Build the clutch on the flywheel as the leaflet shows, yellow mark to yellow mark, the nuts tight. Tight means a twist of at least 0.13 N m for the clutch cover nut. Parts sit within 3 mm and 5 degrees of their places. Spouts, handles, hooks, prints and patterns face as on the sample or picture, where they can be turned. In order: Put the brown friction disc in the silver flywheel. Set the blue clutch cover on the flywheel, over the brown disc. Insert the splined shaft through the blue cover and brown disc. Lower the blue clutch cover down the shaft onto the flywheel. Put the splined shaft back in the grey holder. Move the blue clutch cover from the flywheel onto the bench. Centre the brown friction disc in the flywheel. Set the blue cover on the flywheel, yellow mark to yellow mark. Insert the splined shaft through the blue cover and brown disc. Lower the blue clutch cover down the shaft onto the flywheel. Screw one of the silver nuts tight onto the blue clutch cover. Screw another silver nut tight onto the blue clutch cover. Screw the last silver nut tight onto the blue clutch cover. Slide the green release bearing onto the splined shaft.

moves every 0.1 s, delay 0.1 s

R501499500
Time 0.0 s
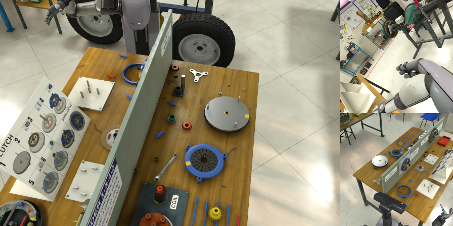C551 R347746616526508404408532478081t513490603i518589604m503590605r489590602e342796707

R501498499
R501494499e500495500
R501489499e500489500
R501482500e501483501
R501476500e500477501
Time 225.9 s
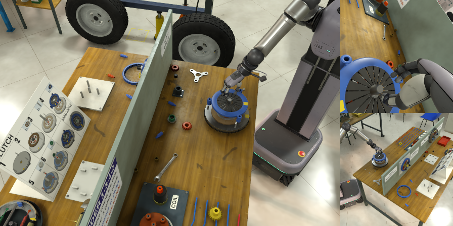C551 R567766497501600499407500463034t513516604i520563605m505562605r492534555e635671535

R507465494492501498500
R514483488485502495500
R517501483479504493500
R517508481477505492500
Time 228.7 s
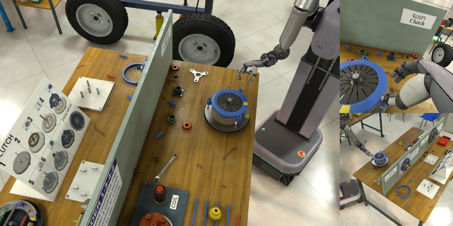C551 R586765518467584457421500562034t513516604i520563605m505562605r492534555e639661545

R504539506
R501525501
hold
hold
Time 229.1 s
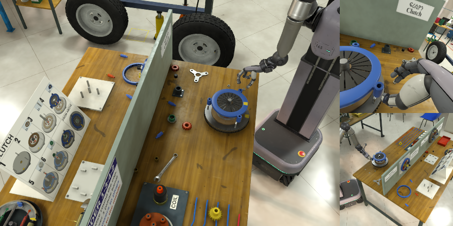C551 R587775520467585460422500563034t513516604i520563605m505562605r492534555e633668540

hold
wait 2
R500500499
R500500499
hold
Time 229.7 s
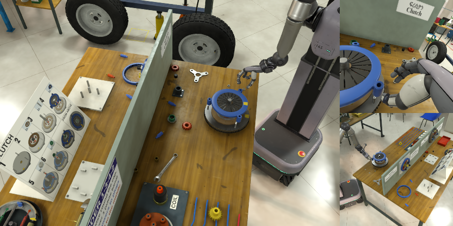C551 R587775520467585460422500563034t513516604i520563605m505562605r492534555e632668539

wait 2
R498506496
R496513493
R494518491
R494519491
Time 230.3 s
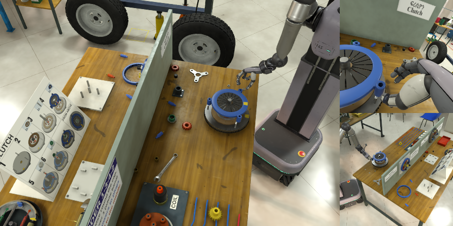C551 R586777518467585460423500563034t513516604i520563605m505562605r492534555e631671537

R494518491
R494517491
R496512494
hold
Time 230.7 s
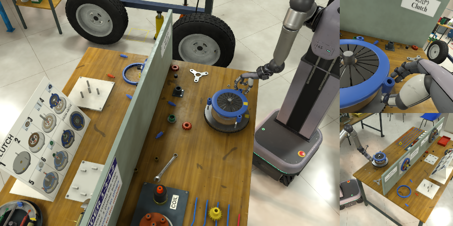C551 R584783515467585460422500563034t513516604i520563605m505562605r492534555e628676534

hold
Rt500504500i500497500m500496500
Rt500505500i500496500
Ri500496500m500495500
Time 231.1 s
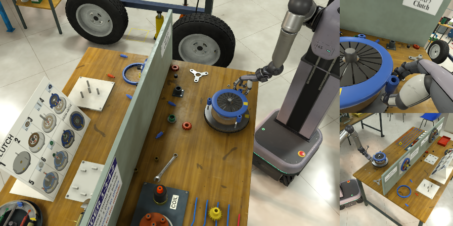C551 R583784515467585460422500563031t513517604i520561605m505560605r492534555e627677533

Rt500504500i500496500m500495500
Rt500504500i500496500m500496500
Rt499504500i500496500m500495500
Rt499504500i500496500m500495500
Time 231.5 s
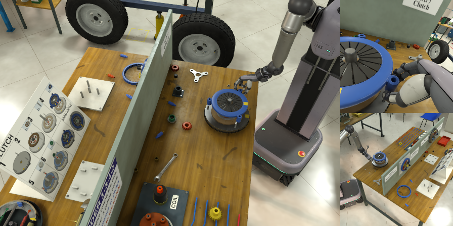C551 R583784515467585460422500563019t513523604i520556605m505554605r492534555e627677533

Rt500504500i500496500m500495500
Rt500499500i500496500m500501500
Ri500496501
Rt500508498i499498499m500496498
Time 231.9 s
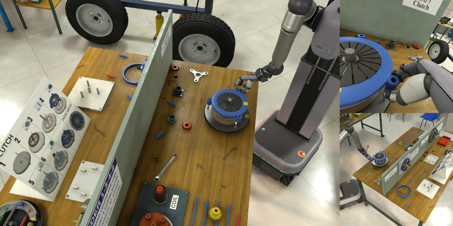C551 R583784515467585460423500563018t513523605i521552606m505554605r492534555e627677533

Rt502521493i498492497m500489496r500500498
Rt502523492i498491496m500488496
Rt503524491i498489496m499488495r500500498
Rt503525490i498488495r500500498
Rm499488494r500500498
Rt503526489i498488495m500487494r500500498
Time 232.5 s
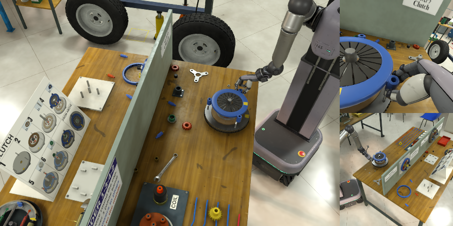C551 R583784515467585460422500563013t512526604i520551605m504551605r492534550e627677533

Rt504529487i498487495m500485493r500500498
Rt505532484i497485494m500484492r500500498
Rt504529487i498487495m500485493r500500498
Rt505532484i497485493m501483491r500500498
Rt506533483i498484493m501482491r500501498
hold
R501498500
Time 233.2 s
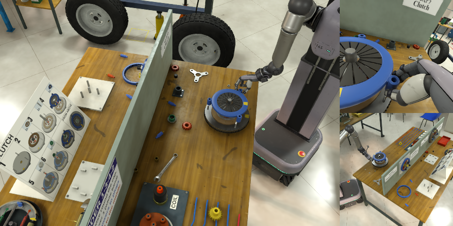C551 R583784515467586460422500563013t513526604i521551605m508551605r492535548e627677533

R500496499t503531485i497486494m497484492r500501499
R501495498499501501500t503534483i496485494m496483491
R502495497499503501500
R503496495500504501500
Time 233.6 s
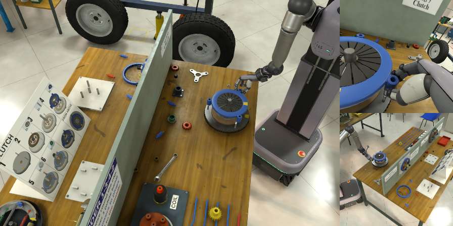C551 R583784515467585460423500564012t511527604i521551605m503552605r492536547e628677533

R505497495500505500500t507533483
R504497496500504500500
hold
R503497500
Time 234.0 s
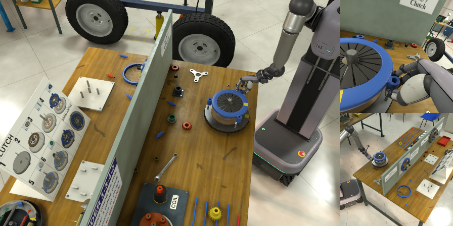C551 R584784513465585462426500568012t510527604i520551605m501552605r492536547e629677533

Ri497485493m504482490
hold
hold
R502496500
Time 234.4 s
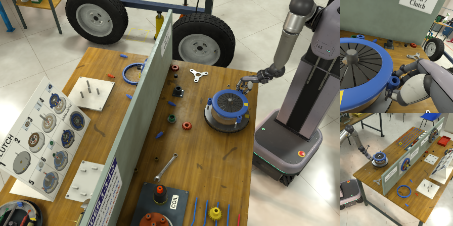C551 R584784513465585462426500568011t510527604i519551605m499551605r492536547e629677533

R501495500
R503495498499502501500
R504496497499503501500i498484493m505482489
R506496496499504500500
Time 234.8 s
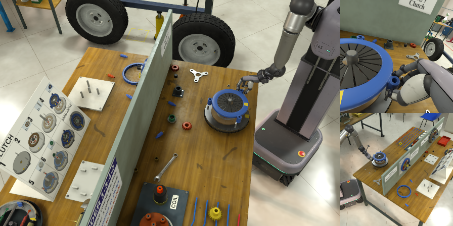C551 R584783513464585462427500569012t510527604i520551605m500551605r492536547e629677532

R506497496500503500500
R505497496500502500500
hold
Rt503532483m501482490
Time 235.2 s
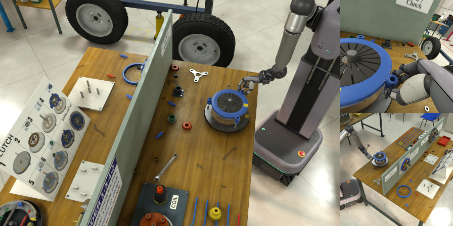C551 R585783512463585464430500571012t514527604i521552605m503551605r492536547e630677532

hold
hold
Rt501530484i496479491
hold
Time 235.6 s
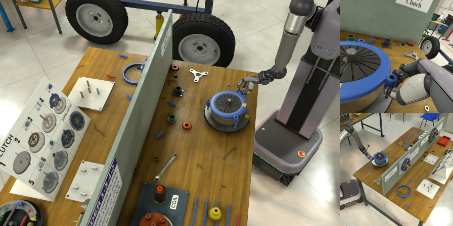C551 R585784513463586464430500571012t515528604i522553606m505552605r492536547e629677532

hold
Ri492481492
hold
R501498498t500531484i491479490m499483491
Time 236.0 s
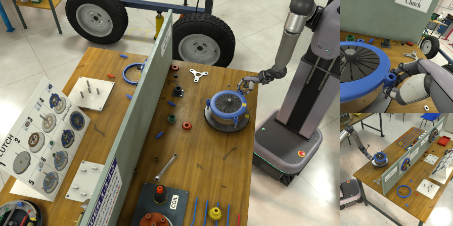C551 R585784513463586464430500571012t515528604i522554606m505551605r492536547e629677532

R498499500499498501500
R498500502
R497500501499497501500i491481492
R496501502500497502500t502532483i492484493m502497499
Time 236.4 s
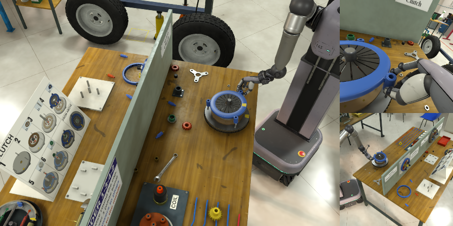C551 R585784513464585462429501570004t514529603i521554606m504536596r492536547e629677532

R497503504i493482492m501502503
R496505504500498501500
R496507502
R496510500
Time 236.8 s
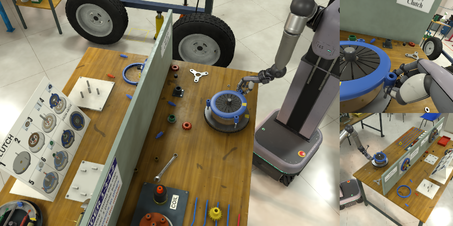C551 R585786514465585462427501569003t513530603i520555606m504536597r492536547e628679532

R496509499t504531484i496476491m500499502
R496508499t505532483i497477492m500498501
R496510499
R496511498
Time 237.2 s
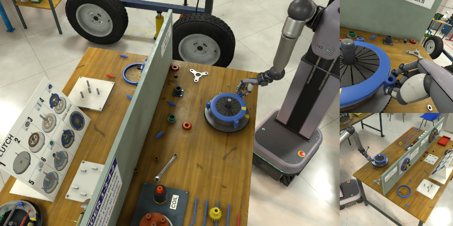C551 R585790514464585462428501569002t512529604i521554606m504534597r492536547e627682530

R496510498
R496509498
R496508498
R496507498
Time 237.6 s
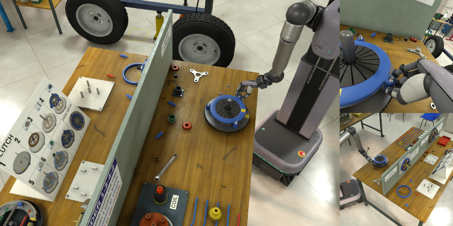C551 R585793514464585462428500569002t513529604i521554606m504533597r492536547e626685528

R496506499
R496504499
Rt505533482i496478491m500501501
hold
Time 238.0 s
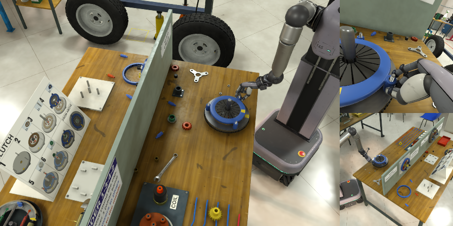C551 R585795514464585462428500569002t513530604i523554606m504533597r492536547e625687527

hold
hold
Rt504533482i491478491
Rt502523490i493485495
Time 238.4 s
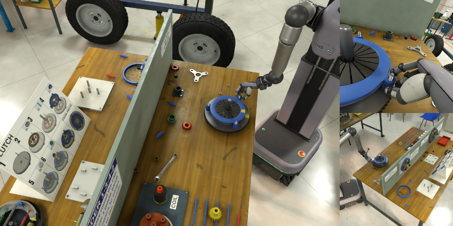C551 R585795515464585462428501570002t514529604i525553606m504534598r492536547e625687528

Rt501506498i498497499
Rt501499500i501501500m500501500
Rt501498500i502502500m500503501
R497501498t501497500i502504500m500505501
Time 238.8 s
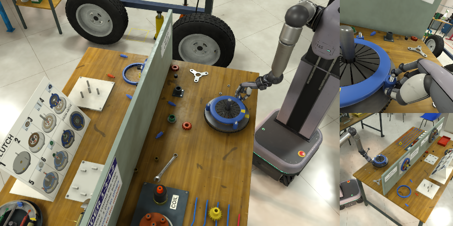C551 R585795514464585462428500569005t513526604i524554606m504534597r492536547e625687528

Rt501496499i502506499m499510503r500500501
Rt500488500i500513499m500524507r500499504
Rt499490500i497514499m500528508r500498505
Rt499494500i497512499m500536509r500498506
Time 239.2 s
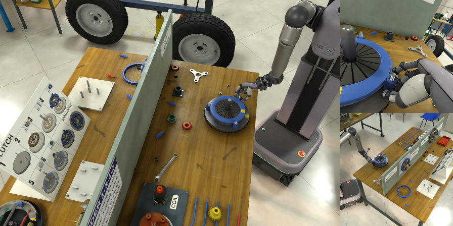C551 R586795513464585462427500569025t513516604i523566605m504541596r492534551e625687527

Ri496504500m501536509
Rt499500501i498497501m502539508r500500503
Ri499495501m503531504r500500502
Ri500495500m501497501
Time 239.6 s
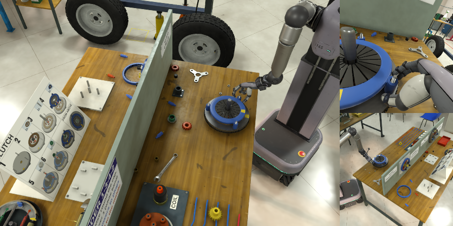C551 R583796514464585462428500569044t512515605i520565605m506579605r492534555e625687527

Ri500497500m500485501
R503496502m499483500
R505489505e498490508
R508481509e496482514
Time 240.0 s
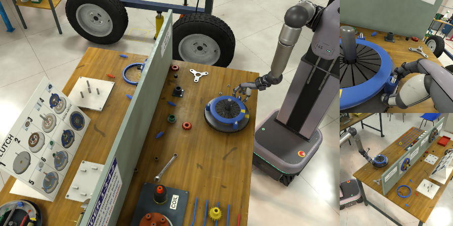C551 R584794515464585462428500569035t512516605i520563605m505564605r492534555e625687528

R511475511e499476517
R512470511e504471518
R510463508
R507461505
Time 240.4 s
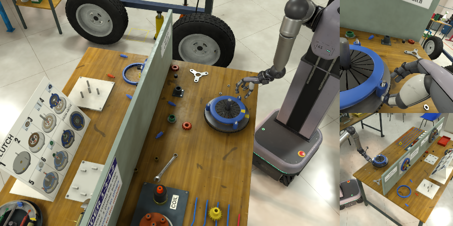C551 R587786517464585462427500569035t512516605i520563605m505563605r492534555e626678534

R504470503
R502483501
hold
hold
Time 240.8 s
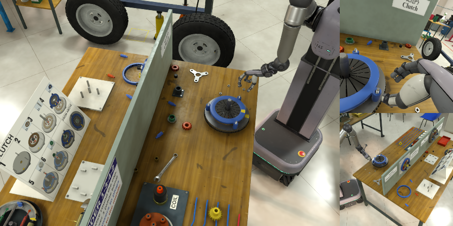C551 R588779518464585462427500569035t512516605i520563605m505563605r492534555e628672538

hold
hold
Rt500499500i499502501m500498499
Rt500492501i498510502m499488493
Rt500483500i496519500m499479480
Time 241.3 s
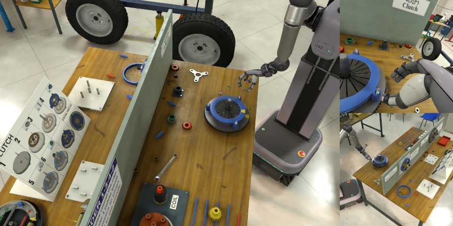C551 R588778518464585462427500569036t512514605i519566607m505559603r492534555e628672538

Rt500477499i495522498m500476467
Rt501481498i495517497m500487468
Rm501494478
Rm501499492
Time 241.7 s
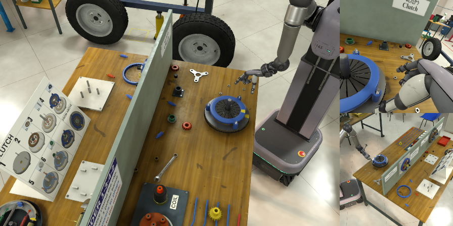C551 R588778518464585462427500569059t513491604i514588604m505537567r492534555e628672538

Rm501499496
Rm500500498
hold
R500499500501499500500t499506501i499493501
R498500504504494501500t500510499i499487496
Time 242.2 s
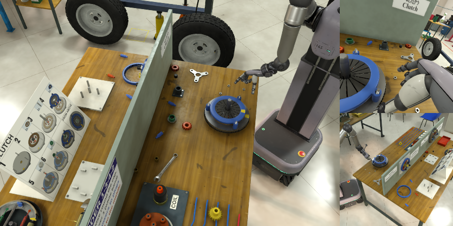C551 R588778518464585462427500568055t513493604i513585605m505537563r492534555e628672538

R495500509508487503500t500514493i500484489
R493501513511482504500t500513488i500487487
R492501515512479505500t500510488i501490491
R492502516512478505500t500511492i501490496
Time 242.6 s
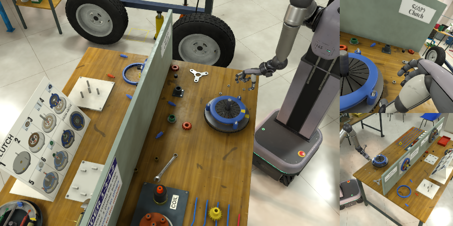C551 R586779521467587465417491556032t513508594i513568592m505537563r492534555e628672538

R493502516512478504500t501511496i501490499
R493503516512477504500t501509499i501495500
R493503516512477503500t500503499i500496500
R493504516512477503500
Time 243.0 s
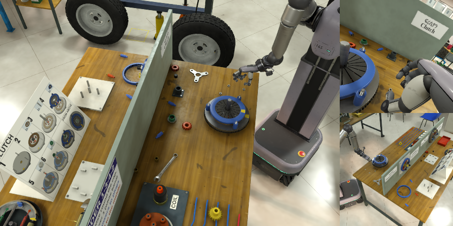C551 R583780527472591469406480528017t514518590i514559591m505536563r492534555e627673538

R493504516511477503500t500499500
R494505516511477503500t500501500
R494506516510477503500t501500500i500498500
R495507516510476502500t500505499i501494498m500500498r500500499
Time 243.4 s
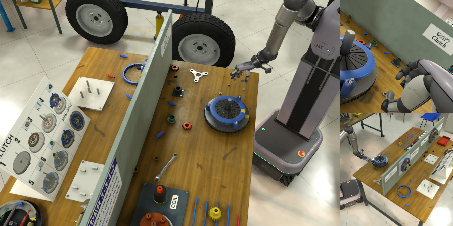C551 R581782533476594474403476501016t514518590i514557591m505536563r492534555e622674540

R495507515510476502500t500501500i500499500m500500499r500500501
R496507515510476502500t500502500i500502500
R496508515509476502500m500500501r500500501
R496509514509476501500
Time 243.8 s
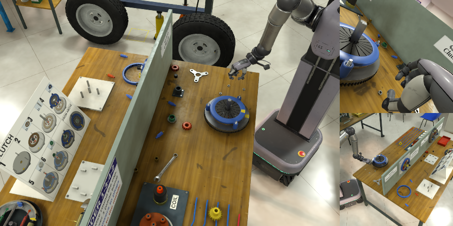C551 R579784537480595478406475477014t514521590i514558591m505536562r492534556e617677542

R496510514509475501500
R497510513509475500500
R497511513508475500500
R498512512508475500500
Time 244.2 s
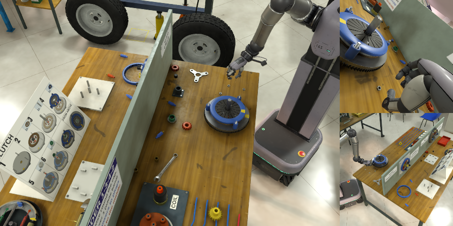C551 R578788541485597482416478450014t514521590i514558591m505536562r492534556e612680545

R498513512507475500500
R498513511507475499500
R498513511507475499500
R498514510507475499500e490517500
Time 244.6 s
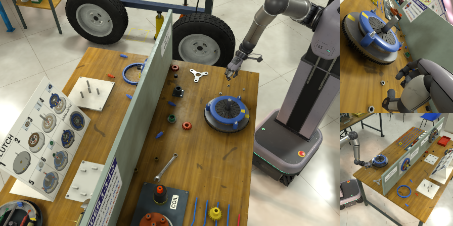C551 R577793546491599487436484425014t514521590i514558591m505536562r492534556e607684547

R499515510507475499500
R499515508506475498500
R499515508506475498500
R499516507506475497500
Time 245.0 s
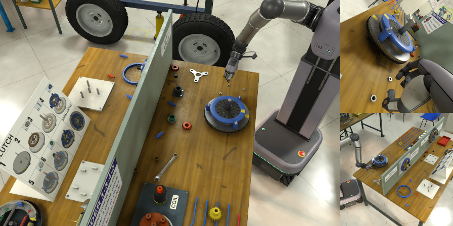C551 R576798549495600492459491409014t514521590i514558591m505536562r492534556e604690547

R499516506505476497500
R500512504504482498500
hold
hold
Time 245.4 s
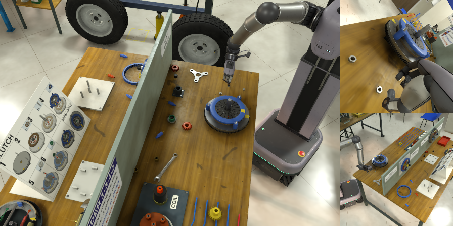C551 R576802550499600496476495403014t514521590i514558591m505536562r492534556e602695546

hold
R501499500
hold
R501500500500497500500
R501502500500491500500
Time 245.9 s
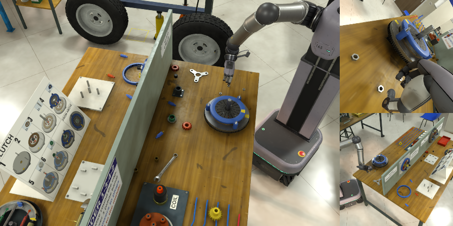C551 R576802550499600496477496403014t514521590i514558591m505536562r492534556e602696546

R501504500500484500500
R501506500500480500500
R501507500500478500500
R501507500500478500500
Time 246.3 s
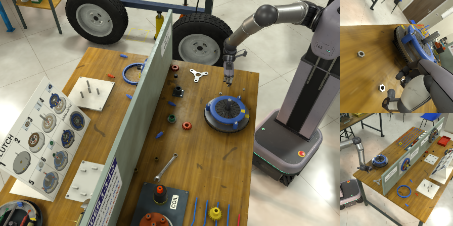C551 R576804550500600496499496400014t514521590i514558591m505536562r492534556e601699546

R502507500500479500500
R502509500500481500500
R502513500499485500500
R501519500
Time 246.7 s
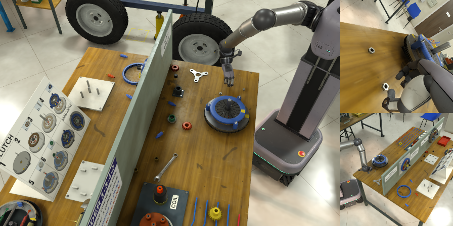C551 R577807550501600495519495402014t514521590i514558591m505536562r492534556e600704546

R501519500500495500500
R501514500
hold
hold
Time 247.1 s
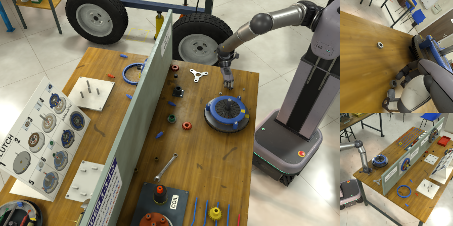C551 R577812550501600495522495403014t514521590i514558591m505536562r492534556e598708546

hold
R501500499500508500500
R501500499500515500500t501503501i500496500
R501500499500515500500t501504501
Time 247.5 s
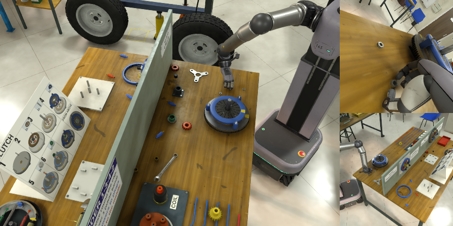C551 R576812550501600496516496401013t514521590i514558591m505536562r492534556e598708546

Ri500496501
Rt501503501i501496501
R501500500i501495500
Rt500502500i500495500
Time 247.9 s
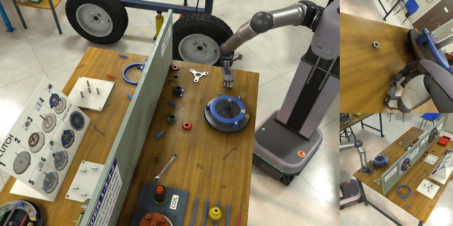C551 R577811550500600495508495400007t514525590i515552592m505536562r492534556e598707547

Rt500502500i500495500
Rt500503500i500495500
Rt500498500i500499500
Rt500501499i500498499m500500499r500500499
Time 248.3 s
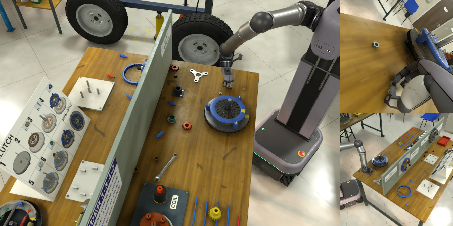C551 R577811550500600495508495400004t514526590i515549592m505536562r492534556e598707547

Rt501504498i501496497m500500497r500500497
Rt501506498i501495497
Rm500500497
Rt501506498i501494498m500500497r500500498
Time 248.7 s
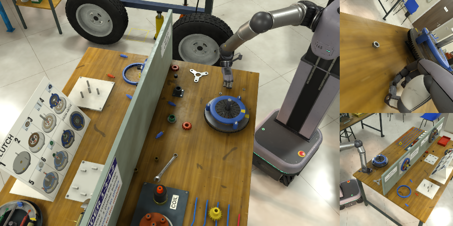C551 R577812550500600495508495400003t514527590i515548591m505536559r492534553e598707547

Rr500500498
R501496500m500500497r500500498
R501492500r500500498
R501489500
